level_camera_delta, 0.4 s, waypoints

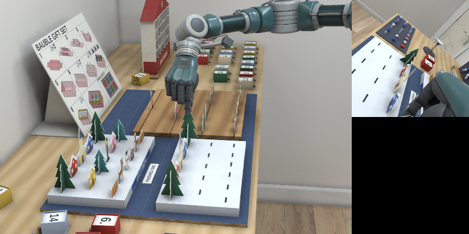R 17 522 1270, -3 99 -14, -23 -14 -96, 0, tips 16 39 124, 17 51 126, 7 45 62, -10 43 56, -22 42 51. Base. Camera 654, -1 39 92, 100 2 0

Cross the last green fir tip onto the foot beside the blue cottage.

R500520500500500500500t501510497i502489496m500500500r500500500l501499501
